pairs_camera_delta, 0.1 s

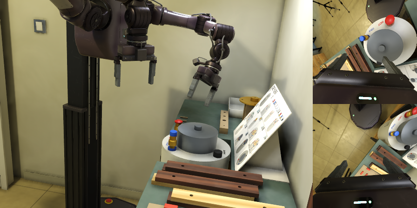R -72 -75 1075, -7 95 31, 88 -9 47, 110. L 170 -19 1298, -40 92 -3, 64 30 71, 110. Base. Camera 1430, 6 -95 -31

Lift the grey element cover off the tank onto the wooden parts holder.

R: position x=+0 y=+0 z=+0 | L: position x=-6 y=+15 z=+8 rotation rx=+6.0 ry=+5.4 rz=-5.5 | base forward=+0 left=+0 turn_left=+0.0
